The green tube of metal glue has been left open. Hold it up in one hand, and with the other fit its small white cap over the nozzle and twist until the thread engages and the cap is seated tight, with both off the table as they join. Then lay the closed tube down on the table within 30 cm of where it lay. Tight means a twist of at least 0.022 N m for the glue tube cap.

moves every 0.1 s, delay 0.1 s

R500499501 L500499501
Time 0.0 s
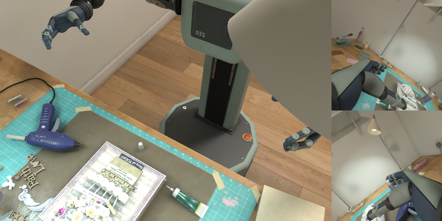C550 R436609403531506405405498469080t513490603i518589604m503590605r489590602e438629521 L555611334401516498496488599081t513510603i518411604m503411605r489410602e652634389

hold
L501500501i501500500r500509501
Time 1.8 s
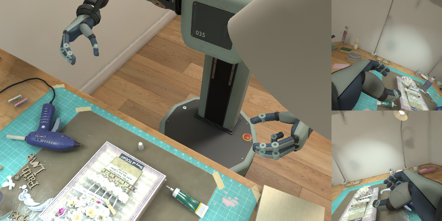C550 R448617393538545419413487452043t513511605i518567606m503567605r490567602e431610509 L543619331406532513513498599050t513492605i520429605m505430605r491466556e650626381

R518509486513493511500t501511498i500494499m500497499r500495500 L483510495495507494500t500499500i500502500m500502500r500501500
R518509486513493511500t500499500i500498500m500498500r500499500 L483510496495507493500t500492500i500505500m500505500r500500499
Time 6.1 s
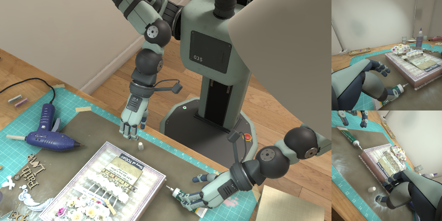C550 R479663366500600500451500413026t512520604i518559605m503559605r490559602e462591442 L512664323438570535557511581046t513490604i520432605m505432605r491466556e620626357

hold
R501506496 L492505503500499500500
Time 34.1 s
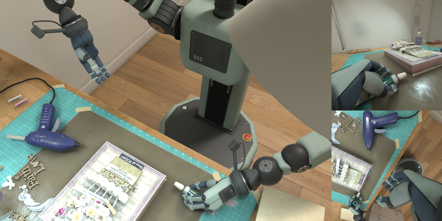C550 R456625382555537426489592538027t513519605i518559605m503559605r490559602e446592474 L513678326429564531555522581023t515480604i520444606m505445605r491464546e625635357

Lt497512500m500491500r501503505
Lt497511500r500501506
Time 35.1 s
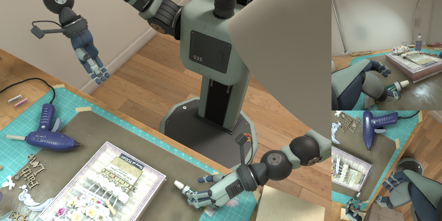C550 R456625382555537426489592538027t513519605i518559605m503559605r490559602e446592474 L518666325429563531554522581044t511491605i520435606m505435606r492466557e631633361

L519467502
L518471502
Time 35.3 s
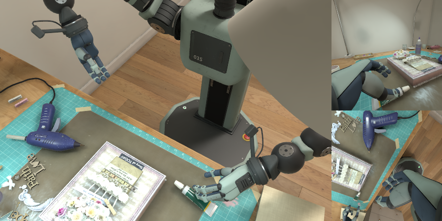C550 R456625382555537426489592538027t513519605i518559605m503559605r490559602e446592474 L522658326429563531554522581040t512488604i520435606m505435606r492466556e634633364

L514479502
L506491502
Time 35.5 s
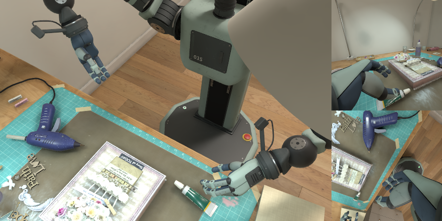C550 R456625382555537426489592538027t513519605i518559605m503559605r490559602e446592474 L525654326429563531554522581040t512487604i520435606m505435606r492466555e635633365

L501497501500500500500
hold
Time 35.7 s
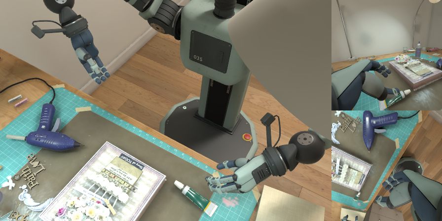C550 R456625382555537426489592538027t513519605i518559605m503559605r490559602e446592474 L527652326429563531554522581040t512487604i520435606m505435606r492466555e636633366

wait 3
L499499502
hold
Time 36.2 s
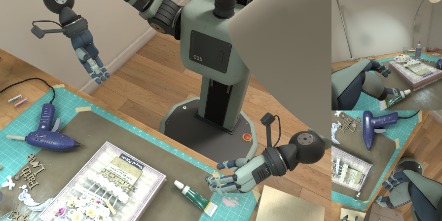C550 R456625382555537426489592538027t513519605i518559605m503559605r490559602e446592474 L527652326429563531554521581040t512487604i520435606m505435606r492466555e636633366

hold
hold
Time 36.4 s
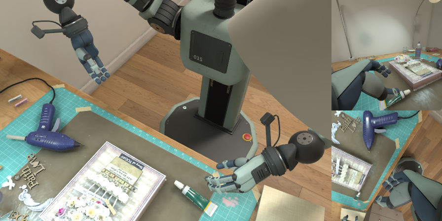C550 R456625382555537426489592538027t513519605i518559605m503559605r490559602e446592474 L526651326429563531554521581040t512487604i520435606m505435606r492466555e636632366

hold
hold
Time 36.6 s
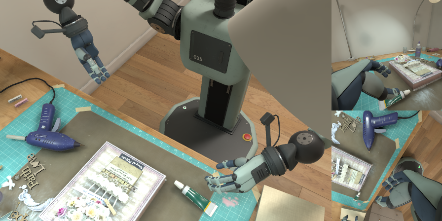C550 R456625382555537426489592538027t513519605i518559605m503559605r490559602e446592474 L526651326429563531554521581040t512487604i520435606m505435606r492466555e636632366

hold
hold
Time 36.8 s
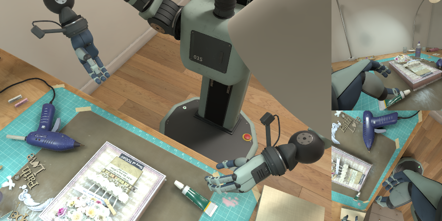C550 R456625382555537426489592538027t513519605i518559605m503559605r490559602e446592474 L526651326429563531554521581040t512487604i520435606m505435606r492466555e636632366

hold
hold
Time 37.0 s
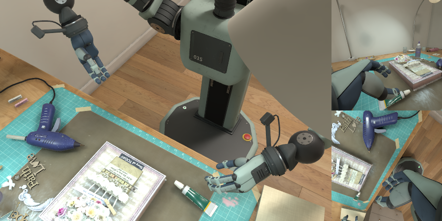C550 R456625382555537426489592538027t513519605i518559605m503559605r490559602e446592474 L526651326429563531554521581040t512487604i520435606m505435606r492466555e636632366

hold
hold
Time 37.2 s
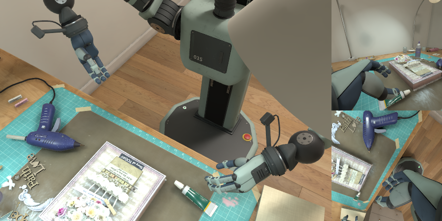C550 R456625382555537426489592538027t513519605i518559605m503559605r490559602e446592474 L526651326429563531554521581040t512487604i520435606m505435606r492466555e636632366

done
